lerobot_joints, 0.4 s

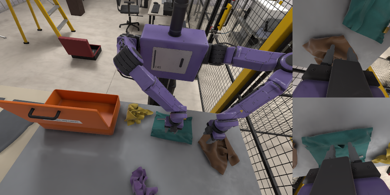R joints 113 -10 47 96 -50 -52 100, 378 68 905, -1 0 -100, -1 -100 0, 42. L joints 127 59 30 123 -70 -68 -7, 404 273 941, 0 0 -100, -99 -17 0, 43. Torso joints 836. Base. Camera 748 -62 1657, -62 -5 -78, -14 99 4
{"right_j1.pos": 113.0, "right_j2.pos": -10.0, "right_j3.pos": 47.3, "right_j4.pos": 96.4, "right_j5.pos": -49.9, "right_j6.pos": -51.8, "right_j7.pos": 100.0, "right_grip.pos": 45, "left_j1.pos": 126.6, "left_j2.pos": 58.8, "left_j3.pos": 30.3, "left_j4.pos": 123.3, "left_j5.pos": -70.0, "left_j6.pos": -67.7, "left_j7.pos": -7.3, "left_grip.pos": 45, "t1.pos": 835.9, "forward.pos": 0.0, "left.pos": 0.0, "turn_left.pos": 0.0}

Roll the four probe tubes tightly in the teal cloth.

{"right_j1.pos": 113.0, "right_j2.pos": -10.4, "right_j3.pos": 47.1, "right_j4.pos": 96.7, "right_j5.pos": -50.3, "right_j6.pos": -51.2, "right_j7.pos": 100.5, "right_grip.pos": 45, "left_j1.pos": 126.6, "left_j2.pos": 58.8, "left_j3.pos": 30.3, "left_j4.pos": 123.3, "left_j5.pos": -70.0, "left_j6.pos": -67.8, "left_j7.pos": -7.2, "left_grip.pos": 45, "t1.pos": 835.9, "forward.pos": 0.0, "left.pos": 0.0, "turn_left.pos": 0.0}
